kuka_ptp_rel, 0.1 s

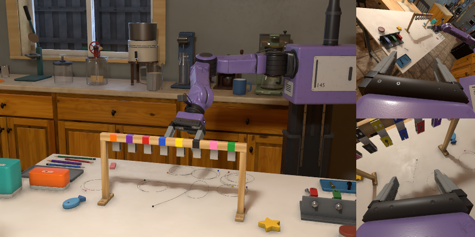R joints 89 98 78 92 -115 -41 -122, 518 -681 151, 65 -40 -65, -52 -85 0, 94. L joints 141 47 40 108 19 -42 129, 517 64 348, 17 -89 -43, -89 -33 32, 94. Torso joints 772. Camera 1865 -796 574, -97 8 -24, 8 100 1

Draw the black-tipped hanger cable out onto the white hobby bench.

END
